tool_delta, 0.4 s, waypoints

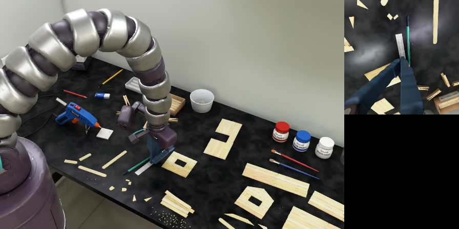R -63 1045 925, -7 100 7, -72 -9 69, 0. Camera 1807, 0 67 75, 100 0 0

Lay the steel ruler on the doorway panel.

R501495504500500495501
